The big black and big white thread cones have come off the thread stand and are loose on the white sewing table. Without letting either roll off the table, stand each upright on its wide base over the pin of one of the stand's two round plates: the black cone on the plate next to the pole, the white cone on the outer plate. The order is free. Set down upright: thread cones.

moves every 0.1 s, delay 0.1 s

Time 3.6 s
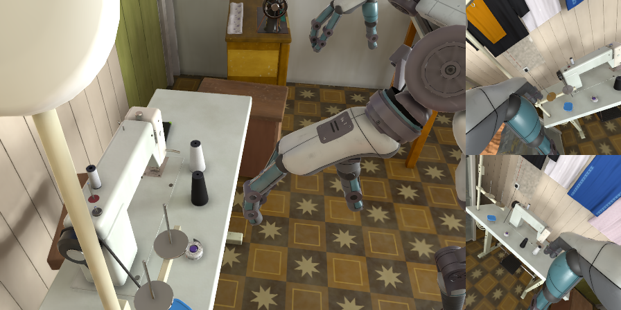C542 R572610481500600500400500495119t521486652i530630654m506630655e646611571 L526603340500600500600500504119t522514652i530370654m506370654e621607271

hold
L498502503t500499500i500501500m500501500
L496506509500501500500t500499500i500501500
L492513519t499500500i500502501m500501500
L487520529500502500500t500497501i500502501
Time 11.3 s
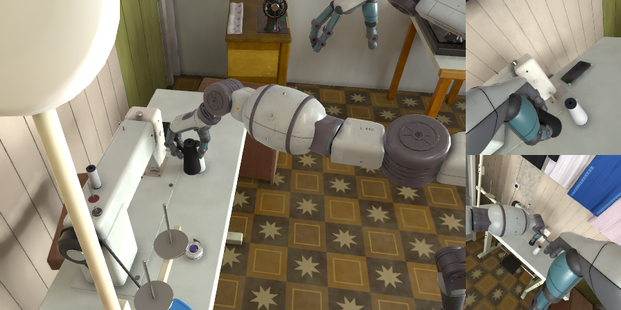C542 R572610481500600500400500495119t521486652i530630654m506630655e646611571 L469687464500600500596500474032t522469653i530418654m506415654e590627395

L497476483500498500500e491488476
L497466477500497500500e489482468
L495458470500497500500e490476464
L496455469500497500500e492474465
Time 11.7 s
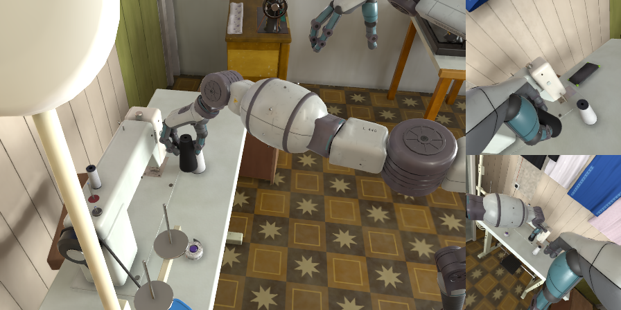C542 R572611481500600500400500495119t521486652i530630654m506630655e646611571 L468675456500600499597500477032t522469653i530418654m506415654e587622385

L495455467500497500500e494476468
L495456467500497499500e497477474
L495457465500497499500
L494458464500497500500
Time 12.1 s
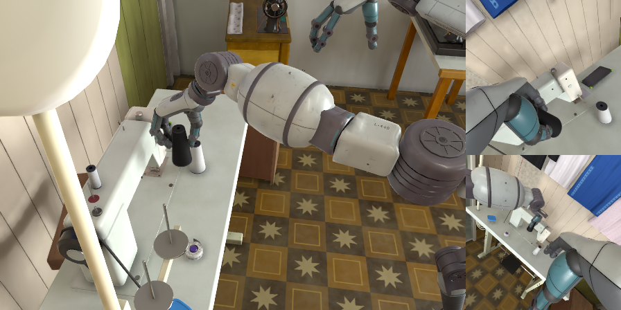C542 R572610481500600500400500495119t521486652i530630654m506630655e646611571 L466656442500600499598500481032t522469653i530418654m506415654e584612371

L494460462500497500500
L494462461500497499500
L494462460500497499500
L494464459499496500500
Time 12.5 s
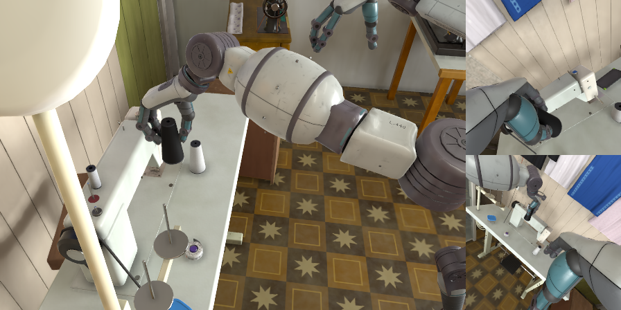C542 R572610481500600500400500495119t521486652i530630654m506630655e646611571 L463639425500600499599500486032t522469653i530418654m506415654e584604361

L494465458499497500500
L494466458500497500500
L494467456500497500500
L494469455499497500500
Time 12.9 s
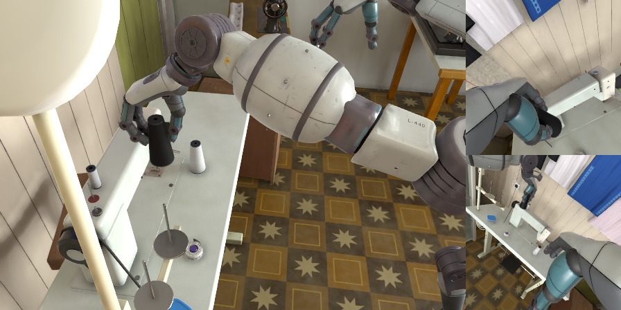C542 R572611481500600500400500495119t521486652i530630654m506630655e646611571 L461624406500600499600500491032t522469653i530418654m506415654e585597353

L496473453499496500500
Re500500500 L498476451e505486477
L500482449500498500500e505489471
L502485447500499500500
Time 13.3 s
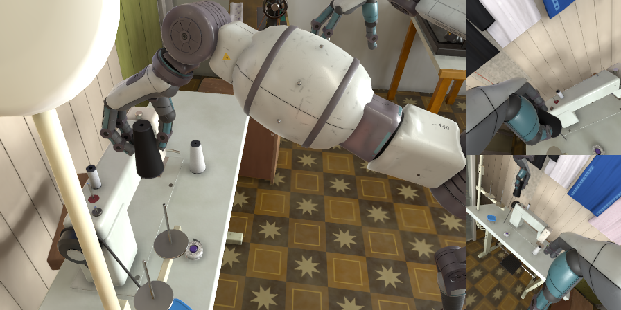C542 R572611481500600500400500495119t521486652i530630654m506630655e646611571 L459613386500600498600500495032t522469653i530418654m506415654e586591344

L504490446
L505496445
L505499445
Re500500501 L506500447e510502463
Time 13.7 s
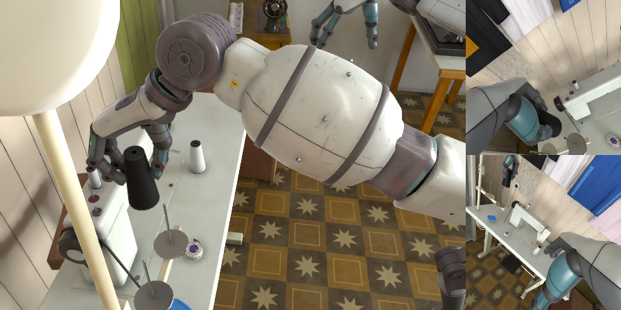C542 R572611481500600500400500495119t521486652i530630654m506630655e646610571 L461609362500600498600500496032t522469653i530418654m506415654e589590329

L507501450
L507499455
L505500468
L502500481
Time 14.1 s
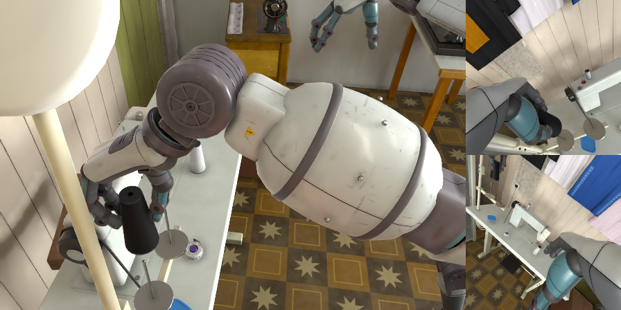C542 R572610481500600500400500495119t521486652i530630654m506630655e646610571 L464610341500600498600500496032t522469653i530418654m506415654e593592314

L501501492
hold
hold
L500499500
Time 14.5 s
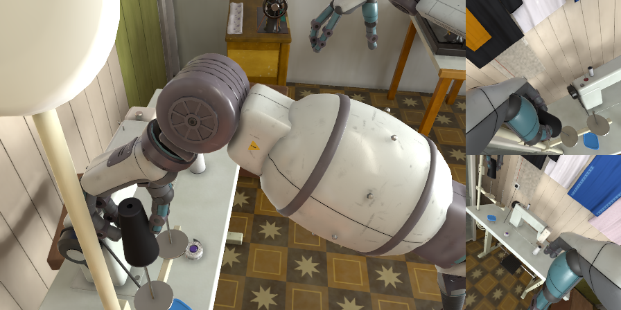C542 R572610481500600500400500495119t521486652i530630654m506630655e646610571 L464610338500600498600500496032t522469653i530418654m506415654e595593311

L500500500
L499504501t502483496
L499509501
L499514500
L499517499
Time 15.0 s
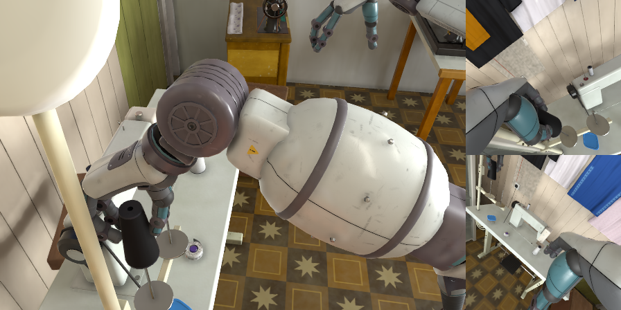C542 R572610481500600500400500495119t521486652i530630654m506630655e646610571 L464613338500600498600500496032t522469653i530418654m506416654e594594311

L499520499
L500522500e502510492
L500530500e501512491
L500536500
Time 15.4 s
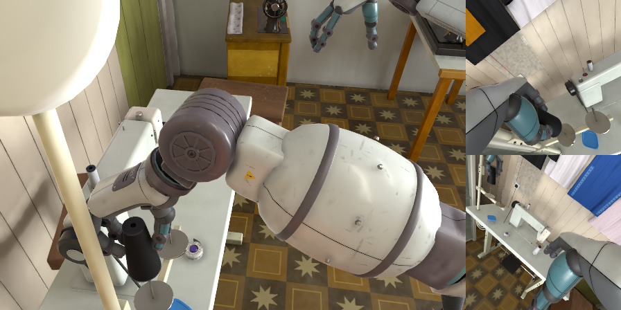C542 R572611481500600500400500495119t521486652i530630654m506630655e646610571 L464622338500600498600500496032t522469653i530418654m506416654e595599308

L500541499
L500541498
L500534499
L501525500
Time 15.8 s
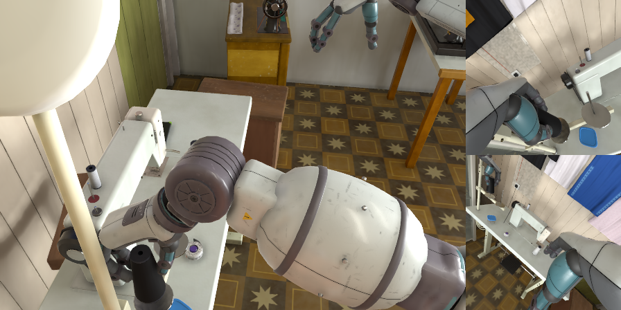C542 R572611481500600500400500495119t521486652i530630654m506630655e646610571 L464640338500600498600500496032t522469653i530418654m506416654e596608304

L501516500
L500510501
L500505501
hold
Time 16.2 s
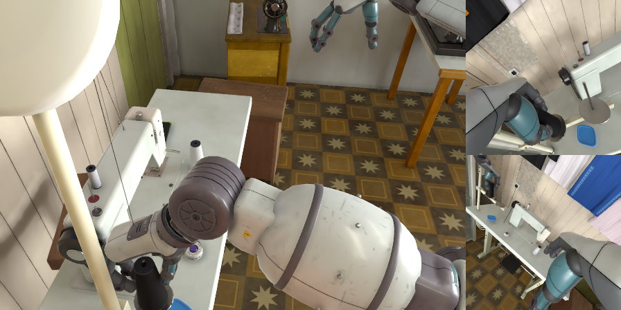C542 R572610481500600500400500495119t521486652i530630654m506630655e646610571 L464646338500600498600500496032t522469653i530418654m506416654e597612303

hold
L500501500t501487497i500507498m500505498
Lt500496499i500503499m500502499
Lt500501500i500499500m500499500
hold
Lt500501500i500499500m500499500
Li500499500m500499500
Lt500503500i500497500m500497500
Lt500507500i500491500m500492500
Li500492500m500494500
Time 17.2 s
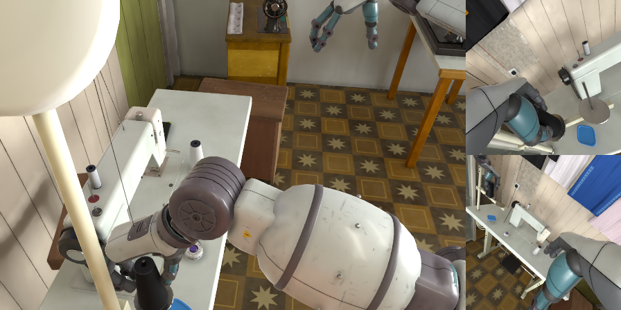C542 R572610481500600500400500495119t521486652i530630654m506630655e646610571 L464646338500600498600500496038t522472653i530415654m506413654e597613303

Lt500503500i500495500
hold
hold
R495504500500501500500 L500494500i500499500
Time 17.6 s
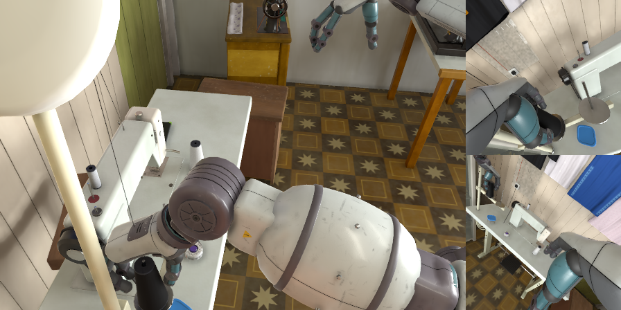C542 R572610481500600500400500495119t521486652i530630654m506630655e646610571 L464646338500600498600500496050t522477653i530408654m506407654e597613303

R487508501500503500500t500501501i500499501m500498500 L500486500t500501500i500498500m500498500e498489502
R476515501500506500500t500502501m500499500 L500473500e497482504
R468522501500509500500t500510503i500493502m500496501 L501462500t500502500e498479505
R461528501500511500500t500504501i500498500m500497500 L503453498t500503500i500498500m500498500e500476504
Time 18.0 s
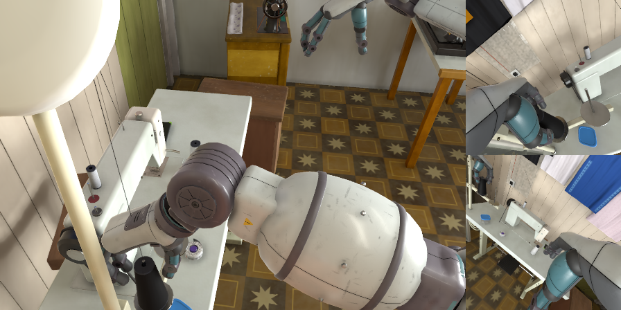C542 R564615481500600500400500502119t521488652i530627654m506629655e643612570 L464638338500600498600500496052t522478653i530406654m506406654e596609303

R456530501500512501500t500505500i500497500m500495500 L509453495t500502500
R455530501500512501500i500501499 L524465489t500503500i500497500m500497500
R455530500500512501500t500503500i500501499m500496500 L539480482t500501500i500498500m500499500
R455530499501513501500t500504500i500499498m500495500 L547489477t500503500i500497500m500497500e531503450
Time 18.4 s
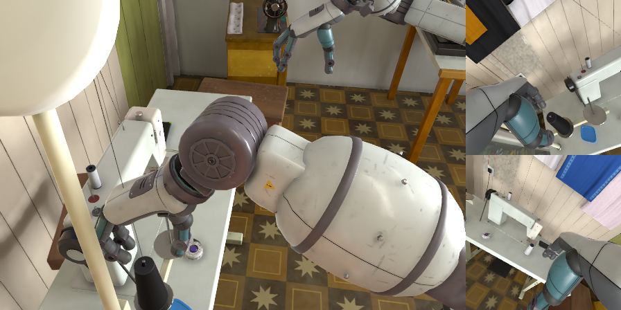C542 R545628482501600499402501519106t522495653i530618657m506624655e634617565 L472621335500600497600500496057t522480653i530404654m506403654e599601300

R455530499501513501500t500505500i500499498 L549492477t500502500i500499500m500499500e532502453
R455531501501512501500i500507498m500495500 L549494479t500503500i500497500m500497500e534502456
R454531502501512501500t500504500i500512498m500495500 L549494480t500501500i500499500m500499500
R454531502500512501500t500505500m500495500 L550495479t500503500i500497500m500497500
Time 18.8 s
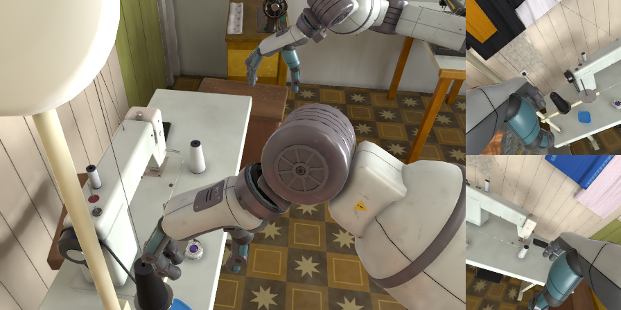C542 R526641482501600500407501537100t522500653i530622655m506618655e623622556 L493618326499600497600501496062t521483653i530401654m506401654e613602279

R454529501500513502500t500505500m500495500 L549492478t500501500i500499500m500499500
R455531501501513502500t500505500m500495500 L546495480t500504500i500497500m500497500
R455531500501512501500t500504500m500494500 L540495483t500501500i500499500m500499500e530499476
R454531501501512501500t500504500m500495500 L528497488t500503500i500497500m500498500
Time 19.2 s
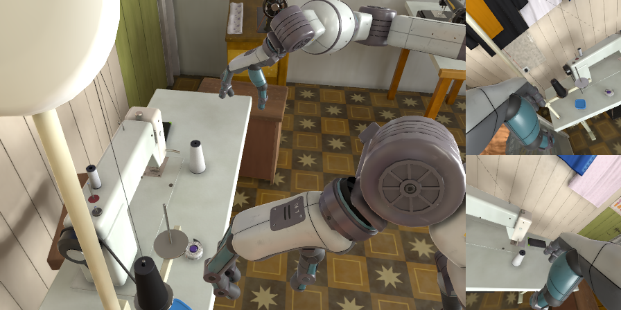C542 R506654483501600500416501554095t522505653i530628654m506612655e612628546 L513615317499600497600501496067t521485653i530399654m506399654e628604264

R454531502500512502500t500504500m500495500 L517498492
R455533502500512502500t500504500m500495500 L508502496
R455531501501513501500t500505500m500494500 Lm500499500
R460528501501514501500t500507500m500495500
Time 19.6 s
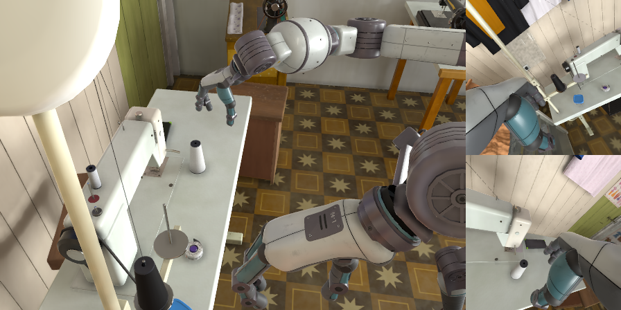C542 R487668483501600499427501568087t522510653i530628654m506605655e602631532 L520614314500600498600500496070t521487653i530397654m506397654e636604259

R466527500501514502500t499503500m500495500
R472530501501509502500t499503500m500495500
R477533500t500502500m500496500
R485528501t500502500
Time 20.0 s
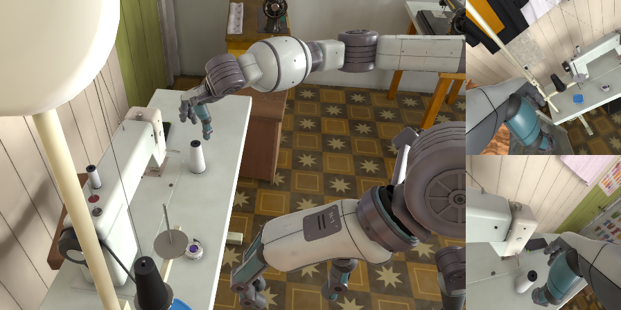C542 R473681484501600500439501579079t521515653i530628654m506599655e592634516 L520614314501600498600499496071t521487653i530397654m506397654e635604259

R494519500t500502500e499511495
R499509501t500502500
R500503500
Rt500499500i500498501m500499500
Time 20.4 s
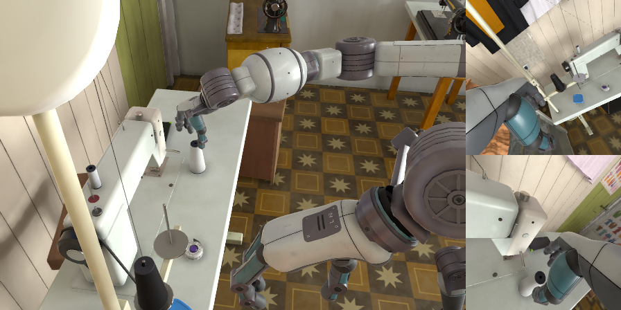C542 R470688484500600500439500579076t521517653i530628654m506598655e591638512 L520614314501600498600499496071t521487653i530397654m506397654e635604259

Rt500505499i500493502m500497499
Rt500498500i500498501m499500500
Rt500501500i500497500m500501500
Ri500497498
